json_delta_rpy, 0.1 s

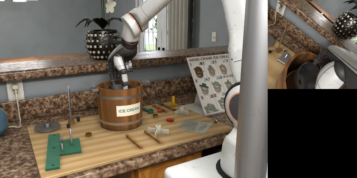R 663 102 180, -1 -2 -100, 100 1 -1, 68, tips 22 5 177, 21 125 178, 10 64 89, -14 61 79, -31 59 72. Base. Camera -346 516 430, 88 -42 -24, -44 -90 -3

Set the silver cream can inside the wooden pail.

{"arm": {"position": {"x": 0.2, "y": 0.3, "z": -2.7}, "grip": 0.39, "thumb": {"thumb_x": -1.7, "thumb_y": 0.8, "thumb_z": -0.1}}}
